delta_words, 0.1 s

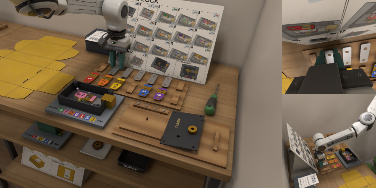R -79 491 855, 0 100 0, 94 0 -35, 27. Base. Camera 1368, 2 60 80, 100 -4 0

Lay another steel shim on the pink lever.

R right 0 close 27
